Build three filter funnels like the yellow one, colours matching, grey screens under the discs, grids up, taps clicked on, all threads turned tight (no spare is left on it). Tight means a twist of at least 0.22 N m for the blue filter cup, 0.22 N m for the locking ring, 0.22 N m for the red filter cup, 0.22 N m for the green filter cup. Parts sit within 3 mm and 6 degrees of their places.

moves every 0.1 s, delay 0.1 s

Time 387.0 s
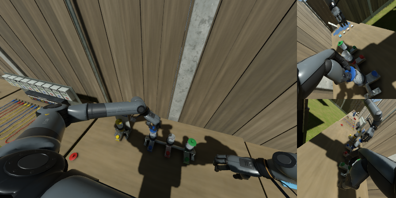C543 R593648275500600500411500545062t516507624i527586625m506586624r484586621e624537205 L509653337500600500404500529007t517465623i524445624m506440625r487448621e409582307

hold
L500501499
L500503499
L500504498
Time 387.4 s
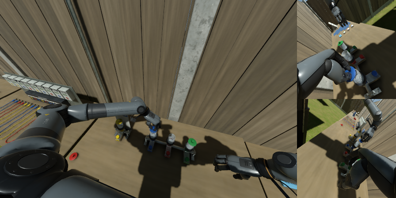C543 R593648275500600500411500545062t516507624i527586625m506586624r484586621e624537206 L509653337500600500404500529007t517465623i524445624m506440625r487448621e410582307

L499505498e500498501
L499505498
L500505500
L500506500
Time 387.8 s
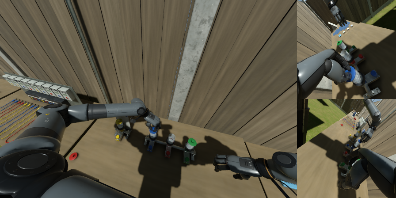C543 R593648275500600500411500545062t516507624i527586625m506586624r484586621e624537206 L509655336500600500404500529007t517465623i524445624m506440625r487448621e410582307

L500506500
L500505500
L500504500t502491498i500505498m500506497
L500504500
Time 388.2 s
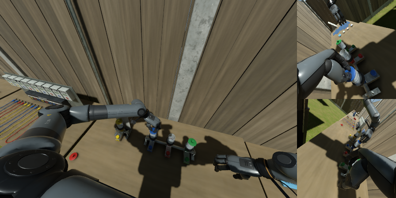C543 R593648275500600500411500545062t516507624i527586625m506586624r484586621e624537206 L509657336500600500404501529007t517466623i524445624m506440624r487448621e410583307

L500504500
L500500501
hold
hold
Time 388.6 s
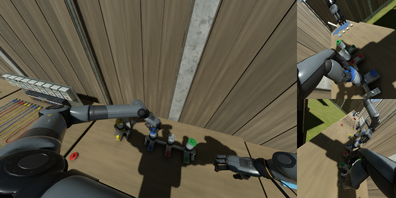C543 R593648275500600500411500545062t516507624i527586625m506586624r484586621e624537206 L509658336501600500404500529006t518466624i524446624m506441624r487448621e410583307

hold
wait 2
L499500500t500493498i500502499m500503499
L499500500500501500500t500497500i500501500m500501500
Lt500501500i500499500m500499500r500499500
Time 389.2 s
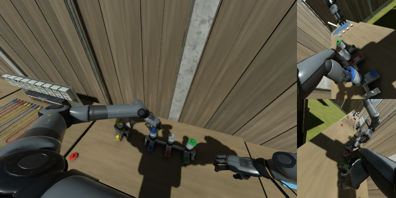C543 R593648275500600500411500545062t516507624i527586625m506586624r484586621e624537206 L509658336500600500404500529007t518466624i524445624m506441624r487448621e410583307

L500500500500501500500t500501500i500499500r500498500
L500501500500501500500t500502500i500498500m500498500r500497500
L500500500500501500500t500503500i500498500m500498500r500497500
L500500500500501500500t500506500i501492500m500494500r499493500
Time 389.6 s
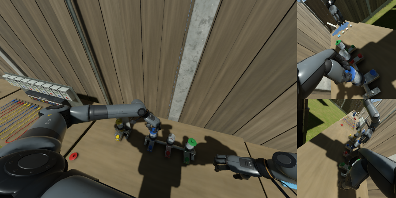C543 R593648275500600500411500545062t516507624i527586625m506586624r484586621e624537206 L509658336500600500405500531011t518468624i524443624m506439624r487445621e411583307

L500498500500502500500t500508499i501489500m500492500r499491499
L500487500500501500500t499506499m500494500r499492499
L497476500t499503500r499491500
L482474496500498500500i500498500
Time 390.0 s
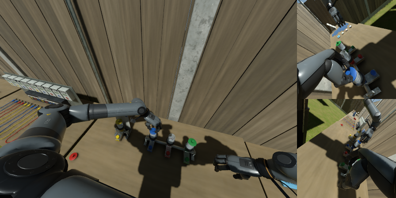C543 R593648275500600500411500545062t516507624i527586625m506586624r484586621e624537205 L509654336500600500405500532027t517475623i525433624m506431624r486436620e410582307

L466480493500496500500
L454494490500496500500
L448507489500496500500
L447514490500496500500
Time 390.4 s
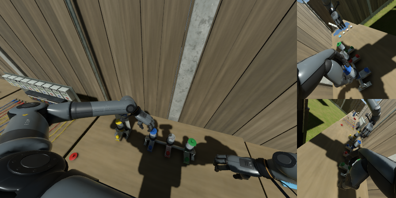C543 R593648275500600500411500545062t516507624i527586625m506586624r484586621e624537206 L493648333501600501404500528028t517476624i525432624m506431624r485431621e399574301

L449516490500496501500
L450516490499495501500e479475476
L449516490499495501500e483475478
L448516491500496501500e487476481
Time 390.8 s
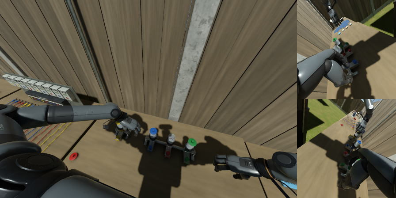C543 R593648275500600500411500545062t516507624i527586625m506586624r484586621e624537206 L471655329500600500402500521028t517476624i525432624m506431624r485431621e388565290

L448517490500496500500e488480482
L448517490500495500500
L448516490500496501500
L448516490500496501500
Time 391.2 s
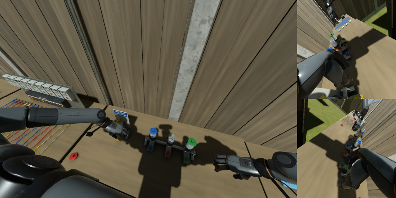C543 R593648275500600500411500545062t516507624i527586625m506586624r484586621e624537206 L449662324501600500401501514028t517476624i525432624m506431624r485431621e383556281

L448516491500496501500
L448517490500496501500
L448516490500496501500
L448516490500496500500
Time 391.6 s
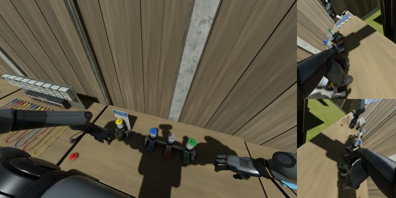C543 R593648275500600500411500545062t516507624i527586625m506586624r484586621e624537206 L427669320500600500400500508028t517476624i525432624m506431624r485431621e381551277

L448516490500496500500
L449516490500496501500
L449517490500496501500
L448516490500496500500
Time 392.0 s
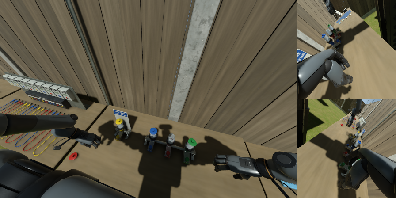C543 R593648275500600500411500545062t516507624i527586625m506586624r484586621e624537206 L405676316500600500400500502028t517476624i525432624m506431624r485431621e380553274

L449516490500496500500
L449516490500496501500e497525489
L449517490500495501500e497532483
L449517489500495501500e499538482
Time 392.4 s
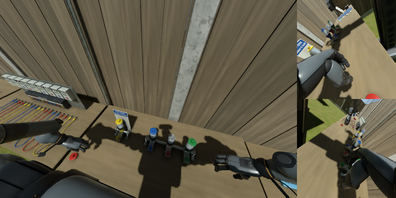C543 R593648275500600500411500545062t516507624i527586625m506586624r484586621e624537205 L383683312500600500400500495028t517476624i525432624m506431624r485431621e379561270

L453517490500496501500e503541486
L463517492500497501500
L476516495500498501500
L489510499500499501500
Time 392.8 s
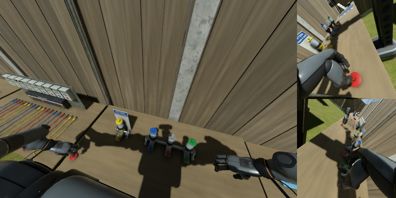C543 R593647275500600500411500545062t516507624i527586625m506586624r484586621e624537206 L366691308500600500401500490028t517476624i525432624m506431624r485431621e380578265

L497504500
hold
hold
L501506502
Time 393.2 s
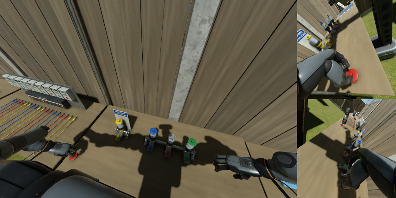C543 R593647275500600500411500545062t516507624i527586625m506586624r484586621e624537205 L364693307500600500401500489028t517476624i525432624m506431624r485431621e382582265

L501513504
L500515503
L500512502
L500507500
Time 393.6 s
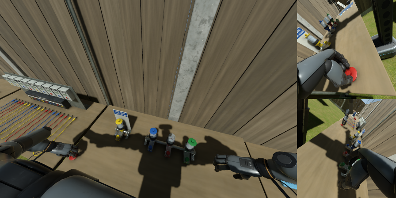C543 R593647275500600500411500545062t516507624i527586625m506586624r484586621e624537205 L364697309500600500401500489028t517476624i525432624m506431624r485431621e385587268

hold
L500500499
hold
Lt500495500i500501501m500502501r500503500
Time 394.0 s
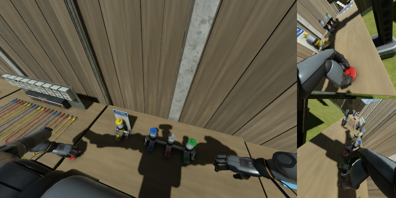C543 R593647275500600500411500545062t516507624i527586625m506586624r484586621e624537206 L364699309500600500401500489028t517476624i525432624m506431624r485431621e386589269

Lt500493500i500503501m500504501r500505500
L500501500i500504500m500505500
Lt500494500i499506500m500506500r500505500
Lt500495500i499506500m500506500r500505500
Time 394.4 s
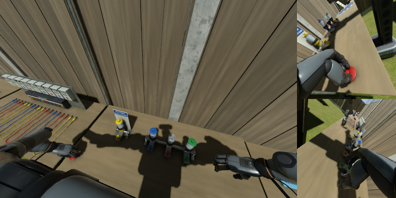C543 R593647275500600500411500545062t516507624i527586625m506586624r484586621e624537205 L364699309500600500401500489018t517470624i525435625m506435625r486436621e386589269

Lt500495500i499505500m500505500r500505500
Lt500495500i499506500m500506500r500505500
Lt500500499i499506499m500501499r500505500
Lt500500499i499506499r500505500
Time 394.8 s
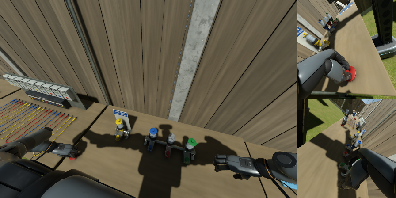C543 R593647275500600500411500545062t516507624i527586625m506586624r484586621e624537206 L364699309500600500401500489009t517466625i525441625m506440626r486442621e386589269

Lt500494498i500502499m500503498r501506500
Lt501488497i500502499m500504499
Lt501487497i500502499
L500498500t501489498i500504499m500504499
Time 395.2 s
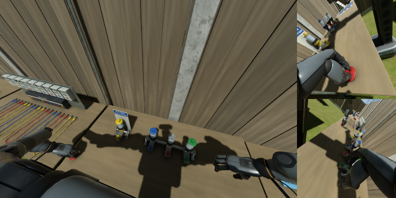C543 R593647275500600500411500545062t516507624i527586625m506586624r484586621e624537205 L364699309500600500401500489008t517465624i524443625m506440625r487448621e386589269

L502490501t501491498m500505499
L506482502501500500500m500506498
L521477503501501500500
L536476504500503500500
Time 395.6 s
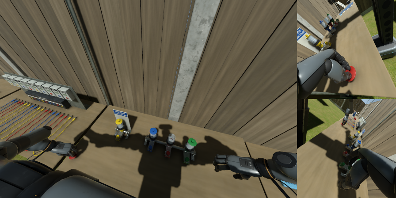C543 R593647275500600500411500545062t516507624i527586625m506586624r484586621e624537205 L366694309499600501401499489007t517465624i524442625m506440626r487449621e383584266

L547476504499503499500
L552476506500503499500t501490497i500506498
L554476506500504499500t501489497
L553477506500504499500t501488496
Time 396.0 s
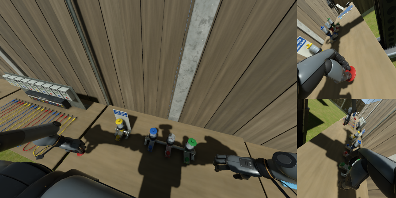C543 R593647275500600500411500545062t516507624i527586625m506586624r484586621e624537206 L385684311499600501400499494007t517465624i524443625m506440626r487449621e377567263

L552477505500504499500
L552477505500504499500t501490497
L552477505500504499500t501492497i500505498
L552477505500503499500
